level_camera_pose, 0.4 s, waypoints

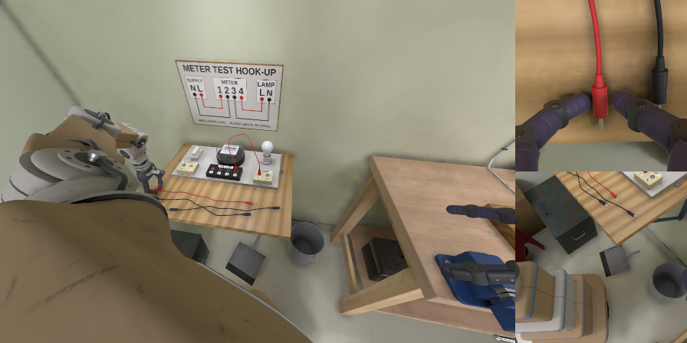R 296 248 110, -58 68 44, 71 16 69, 126, tips 0 -74 146, 0 74 147. L -470 630 504, -3 100 1, -16 0 -99, 17, tips 0 17 146, 0 -16 146. Base. Camera 647, 0 71 70, 100 0 0
R574562278442568544571516569126t500500500i500500500 L383657376497600501484500401017t500500500i500500500 B500500500

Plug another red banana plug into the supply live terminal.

L383658376496600501484500401009t500495500i500504500
